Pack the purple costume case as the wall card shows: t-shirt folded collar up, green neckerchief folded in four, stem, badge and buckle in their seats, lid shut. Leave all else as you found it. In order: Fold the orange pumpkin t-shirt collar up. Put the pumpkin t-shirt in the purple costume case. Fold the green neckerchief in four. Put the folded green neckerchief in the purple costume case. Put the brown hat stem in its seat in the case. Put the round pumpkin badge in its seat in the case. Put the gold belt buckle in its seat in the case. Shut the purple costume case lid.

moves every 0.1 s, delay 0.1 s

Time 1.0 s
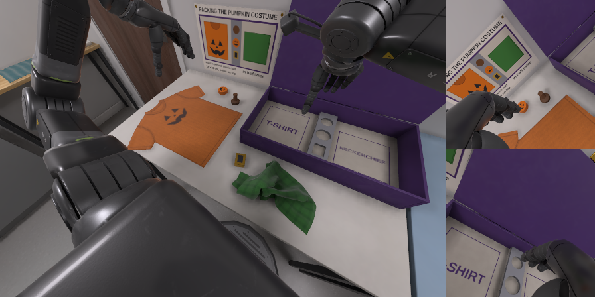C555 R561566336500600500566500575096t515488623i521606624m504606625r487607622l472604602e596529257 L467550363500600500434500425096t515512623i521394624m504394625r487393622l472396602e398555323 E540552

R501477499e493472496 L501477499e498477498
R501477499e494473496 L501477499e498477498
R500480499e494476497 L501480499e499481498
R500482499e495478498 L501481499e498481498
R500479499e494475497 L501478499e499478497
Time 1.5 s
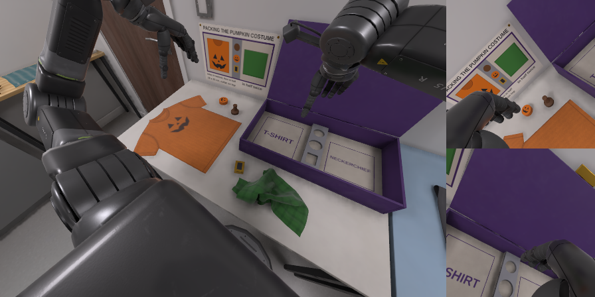C554 R564568340500600500566500575096t515488623i521606624m504606625r487607622l472604602e597528258 L470551366500600500434500425096t515512623i521394624m504394625r487393622l472396602e401555326 E540552

R501477499e494472497 L501476499e499476498
R502478499e495473497 L501477499e499478499
R502481499e495476498 L501480500e500481499
R501483499e495477499 L501482500e500484499
R501488499e496479499 L501487500500500500500e500488499
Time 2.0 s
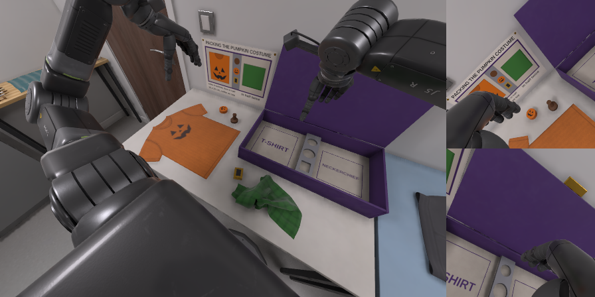C553 R567569342500600500566500575096t515488623i521606624m504606625r487607622l472604602e597526259 L473553369500600500434500425096t515512623i521394624m504394625r487393622l472396602e402555328 E540552

Re497486500 L501493499e501496500
R500498499 Le502501501
hold
R500498499500500500500
hold
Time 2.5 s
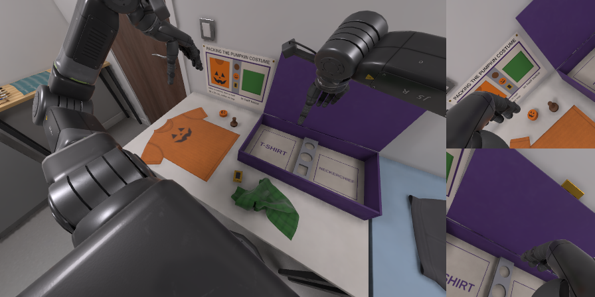C552 R567571343500600500566500575096t515488623i521606624m504606625r487607622l472604602e597526259 L474555370500600500434500425096t515512623i521394624m504394625r487393622l472396602e403557329 E540552

hold
B500501500
B498505501
B495511503
B493518504
R497498499 B491525506
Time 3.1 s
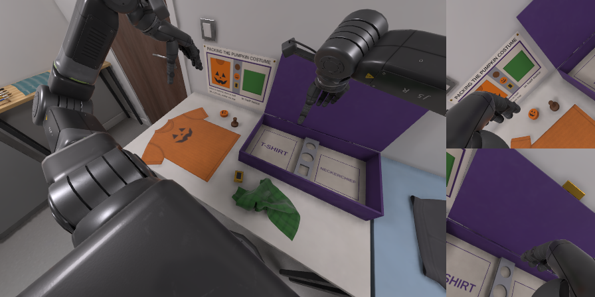C552 R567571344500600500566500575096t515488623i521606624m504606625r487607622l472604602e594526260 L473554370499600500434500425096t515512623i521394624m504394625r487393622l472396602e401557330 E540552

B488531507
B486536508
B484541509
B482545511
B481549512
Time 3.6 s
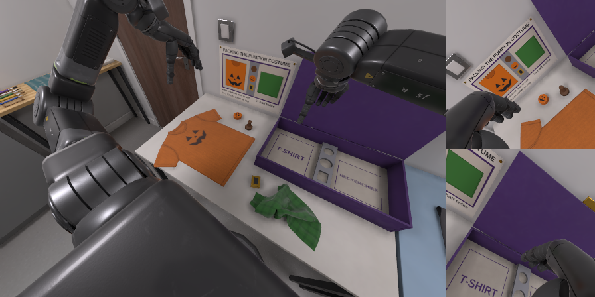C552 R567571343500600500566500575096t515488623i521606624m504606625r487607622l472604602e594526260 L473555370500600500434500425096t515512623i521394624m504394625r487393622l472396602e400557329 E540552

B479553512
B478556512
B477558513
B477559514
B477559514
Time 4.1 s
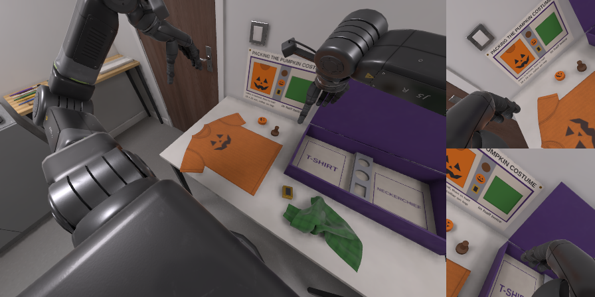C552 R567571343500600500566500575096t515488623i521606624m504606625r487607622l472604602e594526261 L473555370500600500434500425096t515512623i521394624m504394625r487393622l472396602e399557330 E540552

B477558513
B477558513
B478556513
B479554513
B480551512
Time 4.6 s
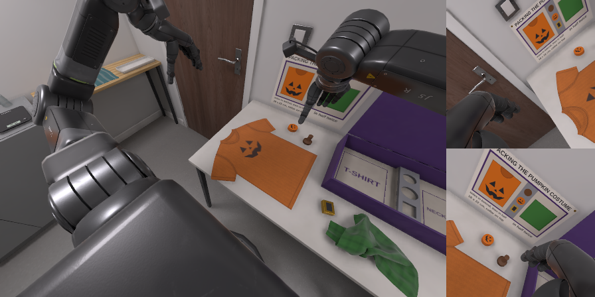C552 R568571343500600500566500575096t515488623i521606624m504606625r487607622l472604602e595526260 L474555370500600500434500425096t515512623i521394624m504394625r487393622l472396602e401557329 E540552

B482548511
B483543510
B485538509
B487533507
L502498498 B490527506
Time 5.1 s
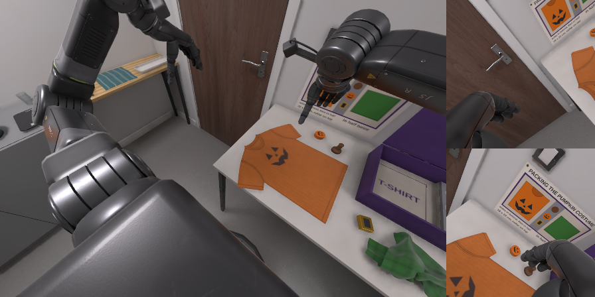C552 R568571343500600500566500575096t515488623i521606624m504606625r487607622l472604602e597526259 L474555370500600500434500425096t515512623i521394624m504394625r487393622l472396602e402556329 E540552

B492520505
B494514504
B497508502
hold
hold
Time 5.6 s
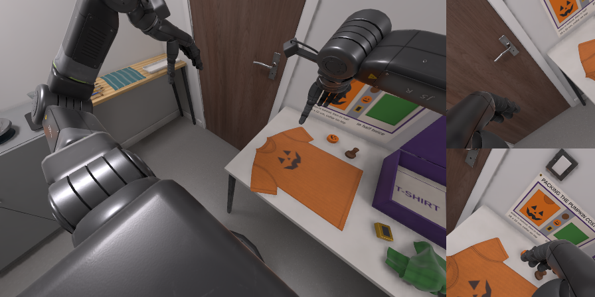C552 R568571343500600500566500575096t515488623i521606624m504606625r487607622l472604602e599526258 L474554370500600500434500425096t515512623i521394624m504394625r487393622l472396602e404556329 E540552

hold
hold
hold
hold
hold
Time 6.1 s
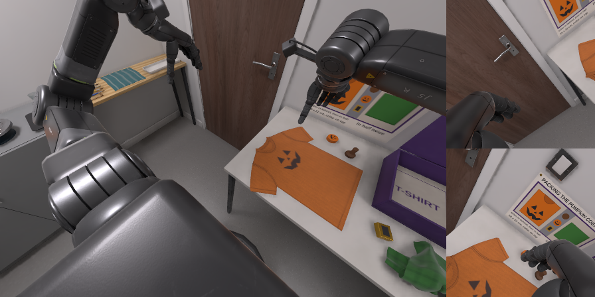C552 R567571343500600500566500575096t515488623i521606624m504606625r487607622l472604602e597526259 L473555370500600500434500425096t515512623i521394624m504394625r487393622l472396602e403557329 E540552

hold
hold
E493500
R500499499 L500499499 E471500
E439501
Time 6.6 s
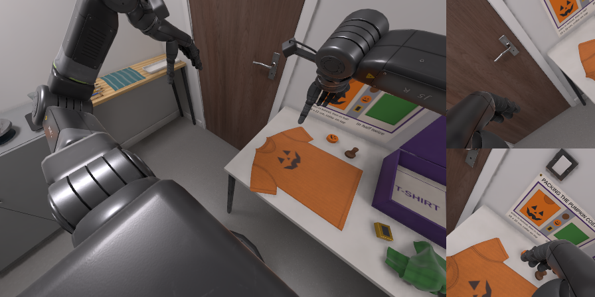C552 R566571344500600500565500576096t515488623i521606624m504606625r487607622l472604602e597526260 L472554369500600500435500424096t515512623i521394624m504394625r487393622l472396602e402557328 E540552

E406501
E386501
E382501
E399501
E430500
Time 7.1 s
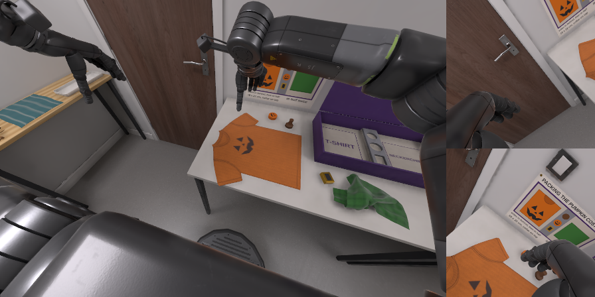C553 R504571362500600500520500598096t515488623i521606624m504606625r487607622l472604602e572526303 L409554338500600500480500402096t515512623i521394624m504394625r487393622l472396602e369557267 E510552

hold
hold
hold
hold
hold
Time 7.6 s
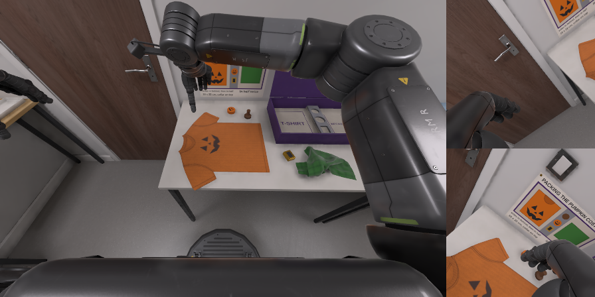C553 R480571360500600500501500600096t515488623i521606624m504606625r487607622l472604602e558526315 L391554319500600500498500400096t515512623i521394624m504394625r487393622l472396602e365557243 E500552

hold
R509502503t500501500i500499500m500499500r500499500
R519505507t500502501i500498501m500497500r500497500l500498501
R530509512t500509502i500495501m500495500
R536511515t500503501i500497501m500498500r500498500
R541514518m500498500r500498500l500499501
R542517519t500501500i500498500m500497500r500498500l500501500
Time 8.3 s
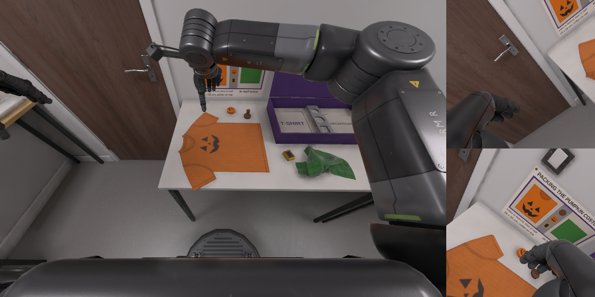C553 R492575365500600500501500600094t515493625i521601625m504602625r488603622l472602603e570529315 L391554319500600500498500400096t515512623i521394624m504394625r487393622l472396602e365557243 E500552

R543520519t500504501i500497501m500499500r500497500l500497502
R541521518t500514502i500494501m500497500r500495500l500495502
R540523518t500502500i500497500m500496500l500497501
R538523517t500508501i500496500r500496500l500497501
R537525517t500494498i500503499r500498500l500498501
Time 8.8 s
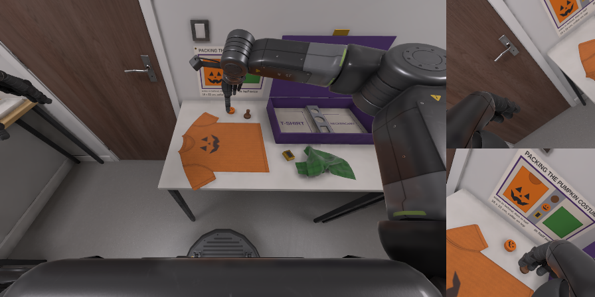C553 R511585374500600500501500600081t515501626i521595626m504598625r488598622l472598605e584536313 L391554319500600500498500400096t515512623i521394624m504394625r487393622l472396602e364557242 E500552

R536526517t500499499i500498499m500495500r500496500l500496502
R534527516
R532528516t500503500i500496500m500495500r500495500l501497502
R530529515i500496500m500497500r500497500
R529530515t500503500i500495500m500496500r500496500l500496501
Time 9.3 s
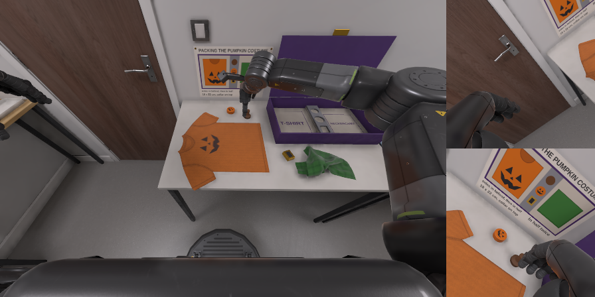C553 R528599382500600500501500600076t515501625i521592626m504591625r488592622l472594608e593544311 L391554319500600500498500400096t515512623i521394624m504394625r487393622l472396602e364557242 E500552

R528530514t500503500l500498501
R526530513i500496500m500496500r500496500l500498500
R524531513t500502500m500497500
R522532513t500503500i500496500m500496500r500496500l500498500
R520533513l499500499
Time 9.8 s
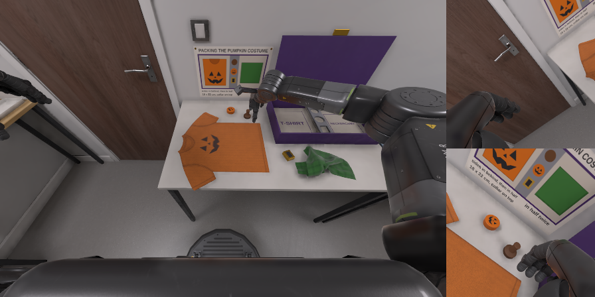C553 R540614389500600500501500600066t515505625i521586625m504586625r488587622l474585610e596553309 L391554319500600500498500400096t515512623i521394624m504394625r487393622l472396602e364557242 E500552

R519535512t500503500i500496500m500496500r500496500l499501499
R517538511t500503500l499503498
R516540511i500497500m500497500r500497500l499508498
R514540510t500503500
R512536508t500503500i500498500m500498500r500498500
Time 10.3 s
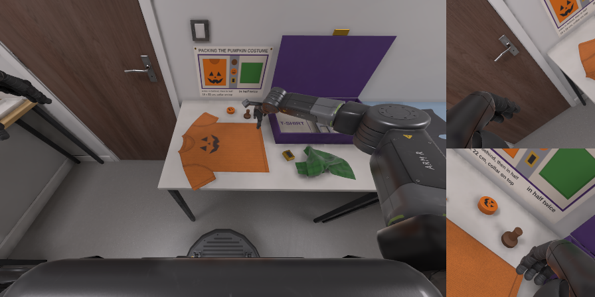C553 R549633395500600500501500600057t515509625i521581625m504581625r488582622l473587610e593563310 L391554319500600500498500400096t515512623i521394624m504394625r487393622l472396602e364557242 E500552

R509530506t500504500
R507523504
R503512502t500506500i500496500m500498500
Rt500513498i500492499m500496499
Rt500501500i500499500m500499500l500495500
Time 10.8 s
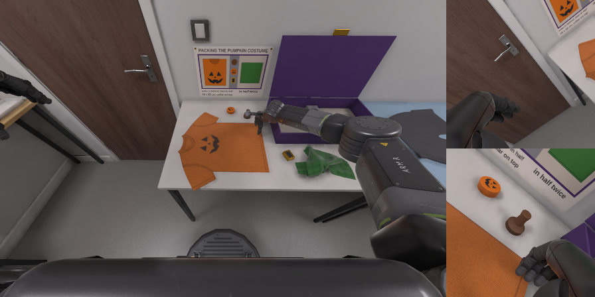C553 R552645398500600500501500600048t515515625i521577625m504579625r488580622l472590609e590568310 L391554319500600500498500400096t515512623i521394624m504394625r487393622l472396602e364557242 E500552

R501499499t500496500i500504500m500501500l500494500
hold
Rl500497500
Rm500501500
R502499499
hold
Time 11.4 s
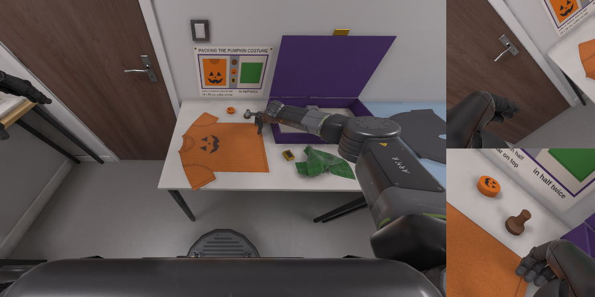C553 R552645398500600500501500600050t515514624i521579625m504579625r488580622l473582609e590568310 L391554319500600500498500400096t515512623i521394624m504394625r487393622l472396602e364557242 E500552

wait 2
L501499499
L498501501501499499500
L492506505501497497500
L486512510502494494500e502518501
L480519515502492492500e504526505
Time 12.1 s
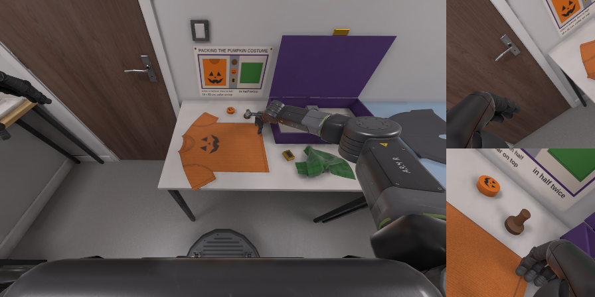C553 R552645398500600500501500600050t515514624i521579625m504579625r488580622l473582609e590568310 L389556321502600501501501400096t515512623i521394624m504394625r487393622l472396602e365560242 E500552

L477527520502490491500e506533507
R501498499 L476536525502489490500e510539511
L478546530501488489500e514544515
L483556536500488489500e519548521
L492564542499490490500e523548527
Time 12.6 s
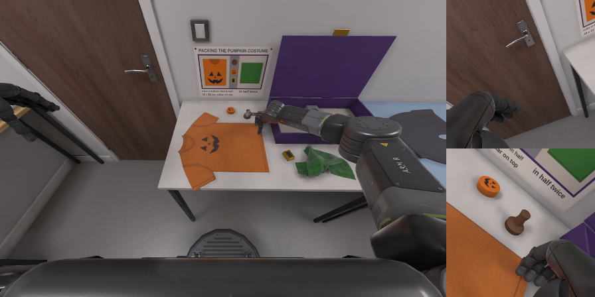C553 R552645398500600500501500600050t515514624i521579625m504579625r488580622l473582609e590568310 L378574333519598505519501402096t515512623i521394624m504394625r487393622l472396602e370579249 E500552

L505571548498492491500e529548534
L521574553496494493500e536546540
L538571556496497495500e541540545
L553566559496501498500e546533548
L567558559496504502500e549525549
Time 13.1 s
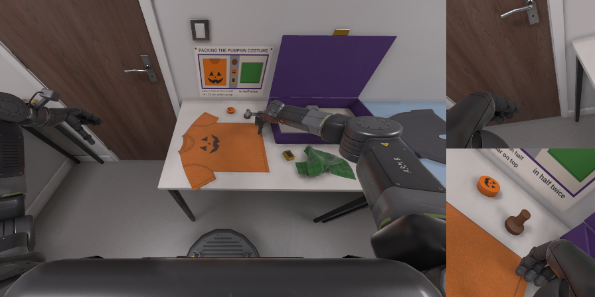C553 R552645398500600500501500600050t515514624i521579625m504579625r488580622l473582609e590568309 L387608358532595501528491404096t515512623i521394624m504394625r487393622l472396602e388599268 E500552

L578547558497507505500e552517550
L585534554499509508500e553510548
L587522549501510510500e553504545
L585511542502511512500e551498541
L581503536504511512500
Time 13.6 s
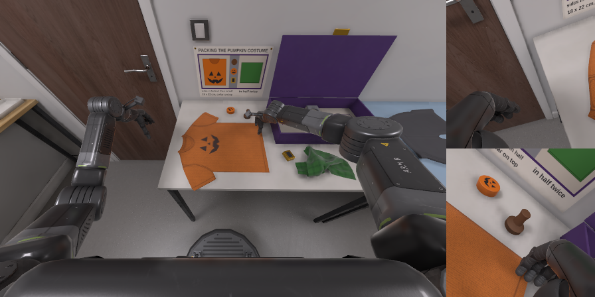C553 R552645397500600500501500600050t515514624i521579625m504579625r488580622l473582609e590568309 L425628383522597493516490402096t515512623i521394624m504394625r487393622l472396602e413603291 E500552

L572496529505511512500
L561492523505510511500
L548491517505508509500
L535492511504506507500
L522494506503504504500
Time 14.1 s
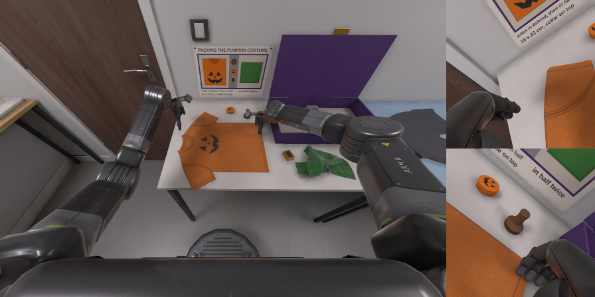C553 R552645397500600500501500600050t515514624i521579625m504579625r488580622l473582609e590568309 L455626396503600498501498400096t515512623i521394624m504394625r487393622l472396602e429599301 E500552

L509496502
L503498500
hold
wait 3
L499499498
L499498498
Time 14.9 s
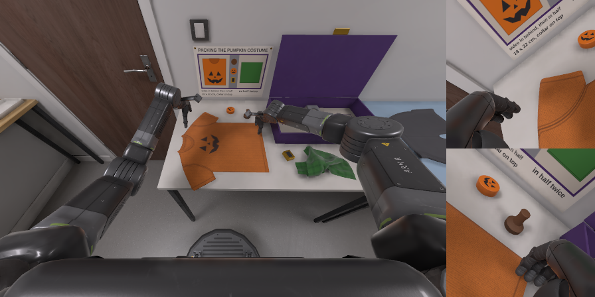C553 R552645397500600500501500600050t515514624i521579625m504579625r488580622l473582609e590568309 L459625397500600500498500400096t515512623i521394624m504394625r487393622l472396602e431598302 E500552

L499498498
hold
hold
L500501499t500499500i500501500m500502500r500502500l500501501
L500504499t500494502i500503501r500505500l500503502
L501508500t500499500i500501500m500502500r500502500l500501501
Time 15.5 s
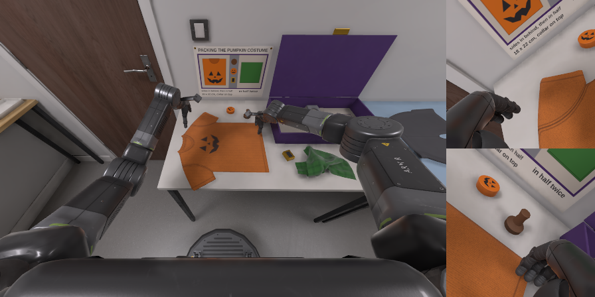C553 R552645397500600500501500600050t515514624i521579625m504579625r488580622l473582609e590568309 L458626397500600500498500400096t515510624i521396625m504395625r488396622l472397603e431599302 E500552

L501511501500500501500t500495501i500506501m500505500r500505500l500503501
L501513501t500495500i500507500m500505500r500505500l500504502
L501513501t500494500i500506500m500505500r500505500l500505502
L501514501t500495500i500505500m500505500r500505500l500503502
L501514501t500495500i500506500m500507500r500505500l500504502
